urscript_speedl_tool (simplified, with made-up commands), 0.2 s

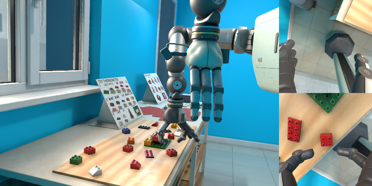R 146 312 971, -1 100 1, 91 0 42, 45, tips 0 -32 129, 23 103 129, 0 30 130, -23 103 129. L 141 94 565, 0 100 0, 6 0 100, 126, tips 0 76 145, 23 -74 147, 0 -74 147, -23 -74 147. Base. Camera 373, 1 12 99, 100 -5 0

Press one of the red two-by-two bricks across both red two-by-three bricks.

right: speedl(in_tool([0.000, 0.000, 0.000, 0.00, 0.00, 0.00]), a=5)
right: rq_move(164)
right: set_thumb([0.000, 0.000, 0.000])
right: set_index([0.000, 0.000, 0.000])
right: set_middle([0.000, 0.000, 0.000])
right: set_ring([0.000, 0.000, 0.000])
left: speedl(in_tool([0.000, 0.000, 0.000, 0.00, 0.00, 0.00]), a=5)
left: rq_move(0)
left: set_thumb([0.000, 0.000, 0.000])
left: set_index([0.000, 0.000, 0.000])
left: set_middle([0.000, 0.000, 0.000])
left: set_ring([0.000, 0.000, 0.000])
set_base([0.000, 0.000, 0.00])
